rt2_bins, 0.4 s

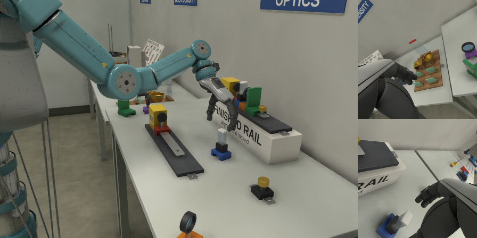R 499 -478 119, 0 0 -100, -21 -98 0, 81, tips 15 -2 125, 21 94 126, 4 95 125. L 454 201 260, 0 0 -100, -100 0 0, 96, tips 15 12 123, 21 -106 124, 4 -106 125. Base. Camera -260 -945 466, 71 60 -36, 65 -76 1

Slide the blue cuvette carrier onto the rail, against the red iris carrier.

0 129 120 126 129 128 117 39 128 128 128 128 128 128 128 128 128 128 128 128 128 128 128 0 128 128 128 128 128 128 128 128 128 128 128 128
